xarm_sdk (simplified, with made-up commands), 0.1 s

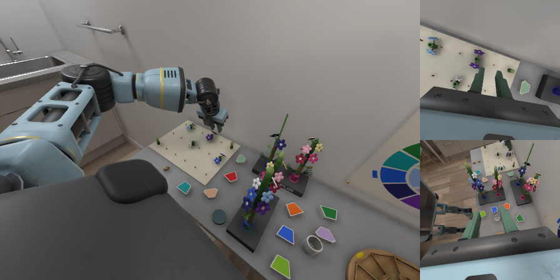R 463 -91 329, -8 67 -73, 99 12 0, 42. L 587 421 98, 36 8 -93, 23 -97 0, 25. Base. Head 44 42. Camera 177 59 523, 53 52 -67, 70 -71 0
right.set_servo_cartesian([462.7, -90.6, 328.9, -179.8, -42.7, 96.8])
right.set_gripper_position(323)
left.set_servo_cartesian([587.0, 421.3, 98.4, 179.8, -21.4, 13.4])
left.set_gripper_position(193)
base.move(0.0, 0.0, 0.0)
head.move(44.4, 42.1)

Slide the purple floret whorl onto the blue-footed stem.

right.set_servo_cartesian([462.7, -90.7, 329.0, -179.7, -42.8, 96.8])
left.set_servo_cartesian([600.1, 454.0, 82.4, 180.2, -21.1, 8.7])
base.move(-0.1, 0.2, 0.0)
